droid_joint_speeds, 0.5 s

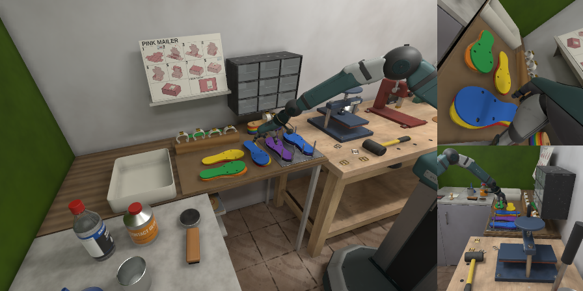R joints 50 48 81 11 -22, 504 -534 1012, -13 -20 -97, 84 -54 0, 69, tips 15 -10 124, 15 104 124, 7 44 74. Torso joints 731. Base. Camera 972 260 1581, -23 -81 -54, -95 31 -6

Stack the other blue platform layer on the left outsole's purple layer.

[-0.02, 0.04, -0.08, 0.06, -0.04, 0.28, 0.000, 0.000, 0.000, 0.000, 0.000, 0.000, 0.000, 0.000, 0.000, 0.000, 0.000, 0.000, 0.000]
